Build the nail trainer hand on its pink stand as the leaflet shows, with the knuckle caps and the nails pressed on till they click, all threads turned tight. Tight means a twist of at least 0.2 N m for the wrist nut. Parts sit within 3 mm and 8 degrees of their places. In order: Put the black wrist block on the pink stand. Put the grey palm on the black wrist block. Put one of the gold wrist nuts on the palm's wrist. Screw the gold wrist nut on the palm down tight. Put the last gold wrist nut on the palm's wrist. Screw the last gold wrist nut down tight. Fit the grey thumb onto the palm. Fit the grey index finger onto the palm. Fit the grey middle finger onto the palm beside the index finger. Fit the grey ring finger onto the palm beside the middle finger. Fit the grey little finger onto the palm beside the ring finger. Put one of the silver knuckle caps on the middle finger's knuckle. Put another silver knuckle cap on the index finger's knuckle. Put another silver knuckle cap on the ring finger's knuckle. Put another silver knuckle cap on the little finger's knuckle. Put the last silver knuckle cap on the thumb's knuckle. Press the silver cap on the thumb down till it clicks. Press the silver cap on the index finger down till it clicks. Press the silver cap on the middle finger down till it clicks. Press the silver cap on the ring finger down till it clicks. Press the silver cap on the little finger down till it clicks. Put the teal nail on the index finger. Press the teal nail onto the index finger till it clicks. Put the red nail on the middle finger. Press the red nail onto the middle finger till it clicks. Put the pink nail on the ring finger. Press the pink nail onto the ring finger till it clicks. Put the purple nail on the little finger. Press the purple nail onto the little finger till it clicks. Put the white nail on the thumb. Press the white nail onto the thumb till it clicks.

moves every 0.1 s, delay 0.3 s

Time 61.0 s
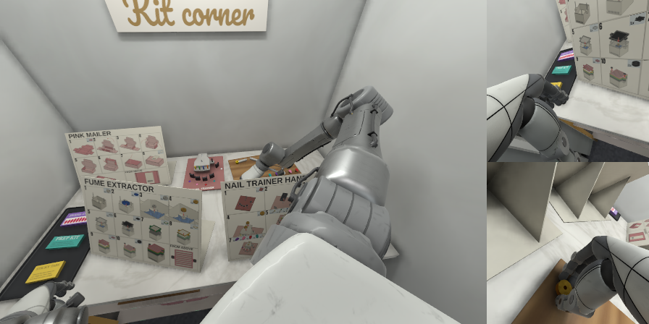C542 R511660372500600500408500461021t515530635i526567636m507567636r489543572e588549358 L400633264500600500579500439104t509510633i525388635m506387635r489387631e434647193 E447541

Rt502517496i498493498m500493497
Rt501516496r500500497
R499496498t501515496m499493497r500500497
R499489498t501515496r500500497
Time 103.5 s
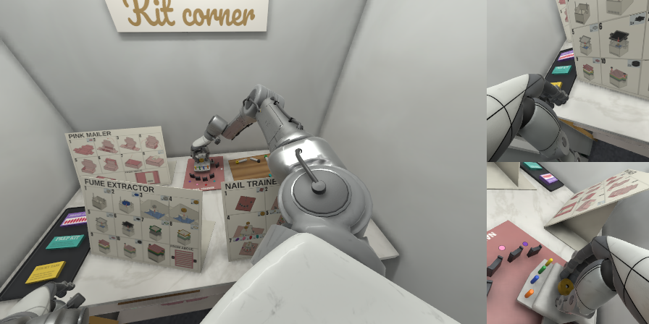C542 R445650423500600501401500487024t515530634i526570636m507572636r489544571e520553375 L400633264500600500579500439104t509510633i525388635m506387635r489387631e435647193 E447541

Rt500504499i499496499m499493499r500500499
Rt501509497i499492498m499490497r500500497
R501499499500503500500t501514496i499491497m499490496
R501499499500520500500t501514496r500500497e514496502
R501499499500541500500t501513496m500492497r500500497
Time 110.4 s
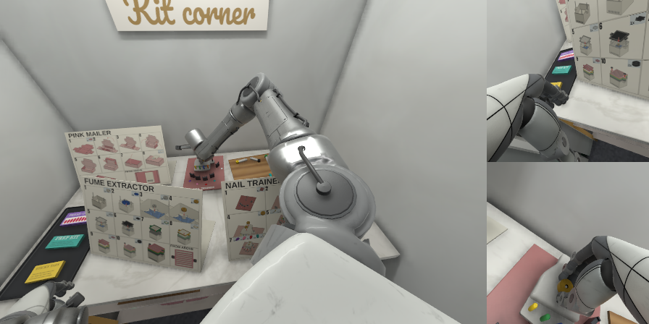C542 R445650423498600500498500600017t516534634i526566636m506569634r489545561e516546374 L401632264500600500579500439104t509510633i525388635m506387635r489387631e435647193 E447541

R502498497501514499500t501514496
Rt501514496
Rt501514496
R502499498500499499500t501511497i499494498m500497499
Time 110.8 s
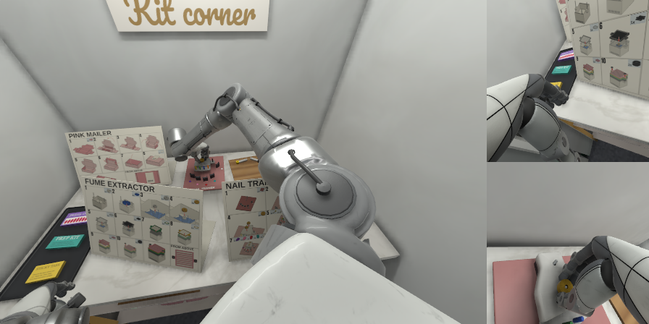C542 R445650423499600501562500578017t516533634i526566636m506568635r488547560e500552370 L401633264500600500579500439104t509510633i525388635m506387635r489387631e436647193 E447541

Rt500504499i499498499m500499500
Rt500499500i500501500m500501500
hold
Ri500501500m500501500
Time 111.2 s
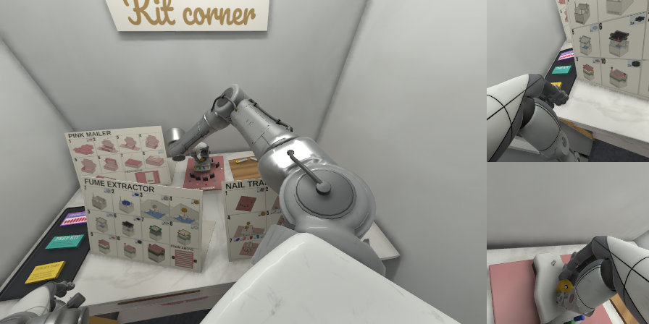C542 R445650423499600501565500576018t516533634i526566636m506568635r488547560e499552370 L401633264500600500579500439104t509510633i525388635m506387635r489387631e435647193 E447541

Rt500500499m500502500
Rt500498500i499502500m500503500
Rt499496500i499506500m500505500r500499503
Rt499496500i499507499m500503500r501497506
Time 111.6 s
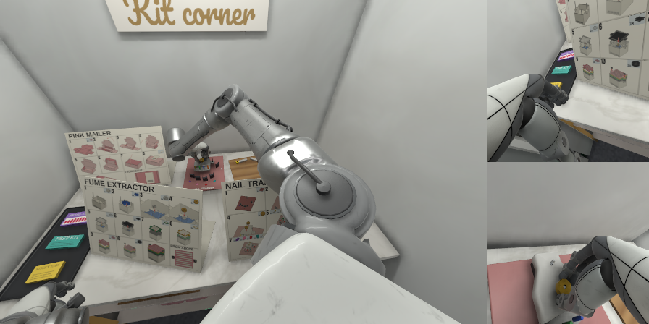C542 R445650423500600501565499576022t515531634i527569636m506569635r488547560e499552370 L401633264500600500579500439104t509510633i525388635m506387635r489387631e435647193 E447541

Ri499507499r501497507
R500498499500497500500t500497500i500502499r501498507
R500498499500480500500i500499500r500499505
R500498499500460500500t500499500r500500504e530485509
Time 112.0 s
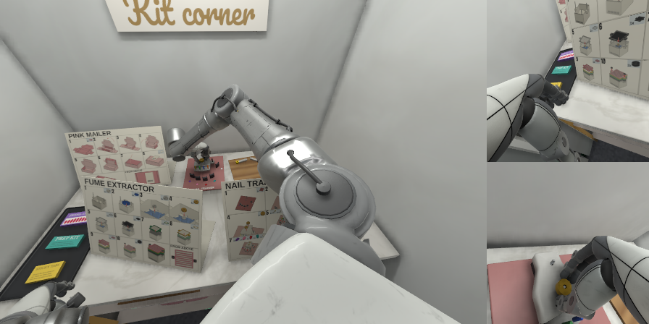C542 R445650423500600501564499577029t515528634i526573636m506574635r489546563e499552370 L401633264500600500579500439104t509510633i525388635m506387635r489387631e435647193 E447541

R502498498500448500500t500501500
R502498497500445500500r500500501
R502498497500444501500m501500500e543494508
R501499498500444501500t500501500 Le499500501
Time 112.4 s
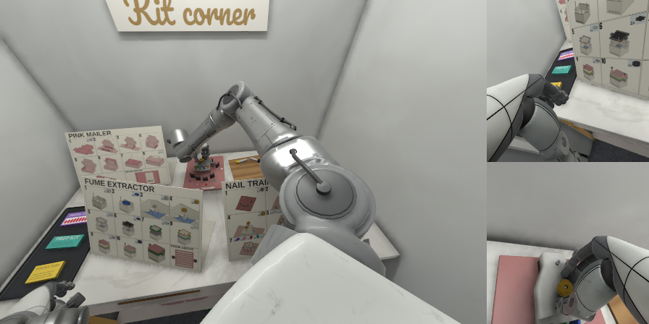C542 R445650423500600501540499592033t514526634i525575635m506574635r489543570e505549372 L401633264500600500579500439104t509510633i525388635m506387635r489387631e435647193 E447541

R501498498499444501500
R502499498499445501500
R502498500500445501500
R502498500500445501500
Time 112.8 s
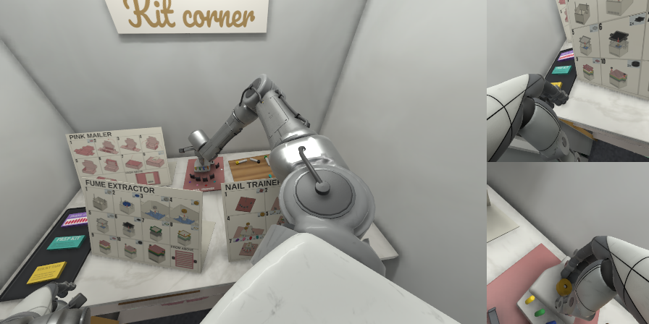C542 R445651423501600501462499593031t515527634i525574635m507574635r489543571e522546375 L400634264500600500579500439104t509510633i525388635m506387635r489387631e435647192 E447541

R500497499499445501500i500501500e480513499
R500498499499447501500t500504500i500499500m499498500r500500499e481533499 Le499499502
R504501498499465499500t501509498i500497499m499496499r500500497
R504500498499486500500t500499500i500501500m500501500r500500501
